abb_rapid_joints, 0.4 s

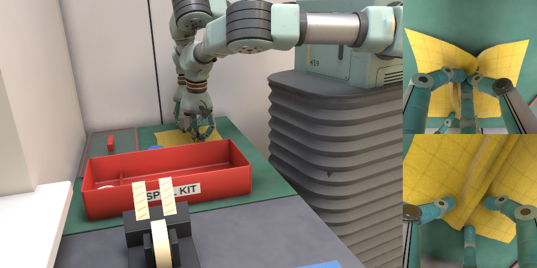R joints 105 -10 125 124 78 76 54, 374 -371 19, 11 13 -99, 98 -15 9, 48, tips 0 -32 146, 27 15 147, -29 17 146. L joints 98 -15 -110 83 -101 72 99, 407 -202 49, 3 -14 -99, 91 40 -4, 1, tips 0 3 147, 13 -8 142, -2 -7 148. Torso joints 314. Base. Camera 754 715 435, -34 -87 -36, -92 39 -7
T_ROB_R: MoveAbsJ [104.8,-10.1,124.8,123.8,78.0,76.1,54.2], vmax, fine, tool0;
T_ROB_R: g_MoveTo 47.8;
T_ROB_R: Set_thumb [0.0,-31.7,146.4];
T_ROB_R: Set_index [26.7,15.4,146.9];
T_ROB_R: Set_middle [-28.7,16.6,146.4];
T_ROB_L: MoveAbsJ [98.4,-14.7,-110.4,82.7,-100.7,71.6,99.1], vmax, fine, tool0;
T_ROB_L: g_MoveTo 0.7;
T_ROB_L: Set_thumb [0.0,3.1,146.6];
T_ROB_L: Set_index [13.1,-7.7,142.3];
T_ROB_L: Set_middle [-1.8,-6.5,148.0];
Set_torso [314.4];
Set_base [0.0,0.0,0.0];

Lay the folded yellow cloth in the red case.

T_ROB_R: MoveAbsJ [104.6,-10.0,124.9,124.1,78.4,76.1,53.6], vmax, fine, tool0;
T_ROB_R: g_MoveTo 33.2;
T_ROB_R: Set_thumb [0.0,-23.8,146.4];
T_ROB_R: Set_index [18.9,10.8,146.9];
T_ROB_R: Set_middle [-22.6,13.6,146.4];
T_ROB_L: g_MoveTo 11.3;
T_ROB_L: Set_thumb [0.0,-13.8,136.3];
T_ROB_L: Set_index [3.8,-2.3,136.4];
T_ROB_L: Set_middle [19.4,11.0,130.5];
